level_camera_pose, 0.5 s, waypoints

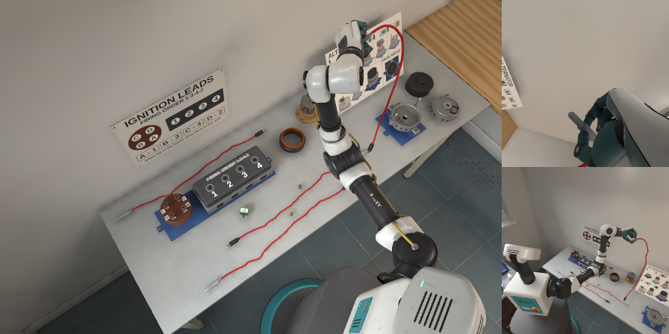R 307 739 734, 77 36 52, -52 -11 85, 0, tips 19 34 106, 19 53 109, 7 45 63, -10 43 56, -22 42 51. Base. Camera 1374, -1 90 43, 100 1 0
R577685433577536552448489585000t500500500i500500500m500500500r500500500l500500500 B500500500

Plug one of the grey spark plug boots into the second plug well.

R576685434577536552448489585000t500516490i505479484
